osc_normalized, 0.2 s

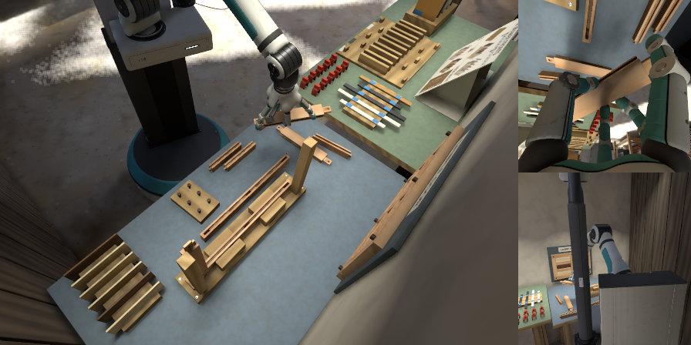R 572 298 203, -13 19 -97, -95 27 18, 38, tips 0 -28 147, 89 -29 145, 16 21 146, -15 21 146, -91 -30 145. Base. Camera 1134 -108 934, -46 27 -85, 44 90 5

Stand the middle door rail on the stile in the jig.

[0.036, -0.080, 0.216, 0.118, 0.128, -0.345, 0.72, 0.000, 0.000, 0.000, 0.000, 0.000, 0.000, 0.000, 0.000, 0.000, 0.000, 0.000, 0.000, 0.000, 0.000, 0.000, 0.000, 0.000, 0.000]
